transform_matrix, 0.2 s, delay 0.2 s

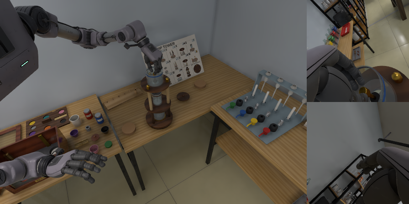R 399 -186 404, 87 -8 -49, 50 20 84, 96, tips 15 -12 123, 26 105 124, 5 106 125, -16 106 122, -40 102 103. L 461 385 388, 1 2 -100, -86 50 0, 13, tips 15 -32 124, 22 -61 125, 5 -60 125, -12 -43 56, -28 -40 51. Base. Camera 674 -390 925, -21 69 -69, 97 20 -10
right matrix: -0.034 0.499 0.866 0.399 0.976 0.202 -0.078 -0.186 -0.214 0.843 -0.494 0.404; gripper: 0.096; thumb: 0.015 -0.012 0.123; index: 0.026 0.105 0.124; middle: 0.005 0.106 0.125; ring: -0.016 0.106 0.122; little: -0.040 0.102 0.103
left matrix: -0.502 -0.865 0.013 0.461 -0.865 0.502 0.023 0.385 -0.027 0.001 -1.000 0.388; gripper: 0.013; thumb: 0.015 -0.032 0.124; index: 0.022 -0.061 0.125; middle: 0.005 -0.060 0.125; ring: -0.012 -0.043 0.056; little: -0.028 -0.040 0.051
base: 0.000 0.000 0.000

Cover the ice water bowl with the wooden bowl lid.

right matrix: -0.034 0.499 0.866 0.399 0.976 0.201 -0.078 -0.185 -0.213 0.843 -0.494 0.404
left matrix: -0.502 -0.865 0.013 0.461 -0.864 0.503 0.023 0.386 -0.027 0.000 -1.000 0.442; gripper: 0.035; thumb: 0.015 -0.021 0.124; index: 0.023 -0.072 0.125; middle: 0.005 -0.073 0.125; ring: -0.012 -0.040 0.063; little: -0.027 -0.038 0.057
